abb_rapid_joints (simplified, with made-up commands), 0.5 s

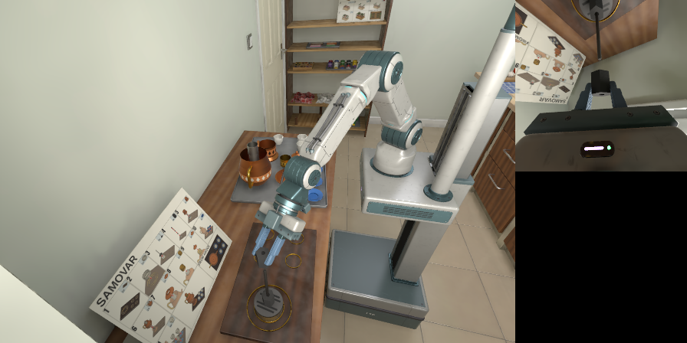R joints -54 36 6 86 4 13 -10, 437 622 286, 32 63 -71, -89 45 0, 31. Torso joints 565. Camera 304 965 827, 27 -75 -61, -96 -28 -8
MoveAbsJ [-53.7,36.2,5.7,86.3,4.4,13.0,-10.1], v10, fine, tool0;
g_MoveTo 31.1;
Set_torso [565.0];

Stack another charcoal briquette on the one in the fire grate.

MoveAbsJ [-53.5,37.3,6.1,86.5,4.2,11.8,-10.4], v30, fine, tool0;
g_MoveTo 0.0;
